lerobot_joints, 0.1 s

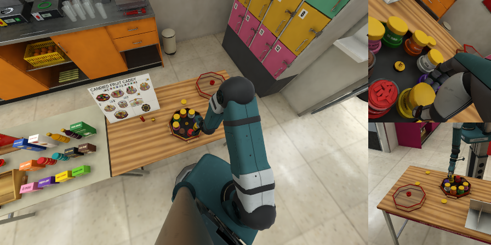R joints -52 56 124 -37 0, 324 367 78, 0 0 -100, 61 79 0, 42, tips 15 17 125, 21 74 125, 4 73 125. Torso joints 819. Base. Head 40 66. Camera -14 212 927, 31 26 -91, 64 -77 0
{"j1.pos": -52.3, "j2.pos": 55.9, "j3.pos": 124.2, "j4.pos": -37.0, "j5.pos": 0.1, "grip.pos": 44, "thumb_x.pos": 14.6, "thumb_y.pos": 16.5, "thumb_z.pos": 124.5, "index_x.pos": 21.3, "index_y.pos": 73.8, "index_z.pos": 125.2, "middle_x.pos": 3.8, "middle_y.pos": 73.3, "middle_z.pos": 125.5, "t1.pos": 818.5, "forward.pos": 0.0, "left.pos": 0.0, "turn_left.pos": 0.0, "pan.pos": 40.1, "tilt.pos": 65.9}

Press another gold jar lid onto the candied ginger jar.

{"j1.pos": -52.3, "j2.pos": 57.6, "j3.pos": 123.2, "j4.pos": -37.8, "j5.pos": 0.1, "grip.pos": 28, "thumb_x.pos": 15.7, "thumb_y.pos": 36.2, "thumb_z.pos": 121.1, "index_x.pos": 20.3, "index_y.pos": 62.7, "index_z.pos": 123.1, "middle_x.pos": 4.5, "middle_y.pos": 65.2, "middle_z.pos": 123.3, "t1.pos": 818.5, "forward.pos": 0.0, "left.pos": 0.0, "turn_left.pos": 0.0, "pan.pos": 40.0, "tilt.pos": 65.9}
